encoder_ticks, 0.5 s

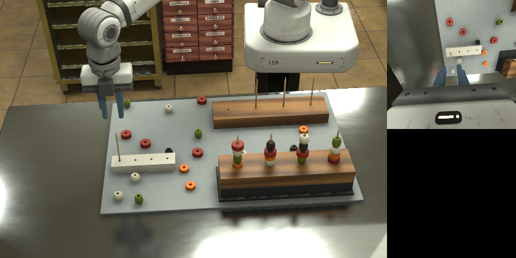R joints 38 53 46 1 80 -44, 627 -444 1090, 3 0 -100, -9 100 0, 26. Torso joints 554. Camera 1651 -162 1930, -75 -7 -65, -6 100 -4
2486,2652,2571,2063,2955,1548,26,554

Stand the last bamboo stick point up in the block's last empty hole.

2490,2668,2597,2071,2904,1541,26,554
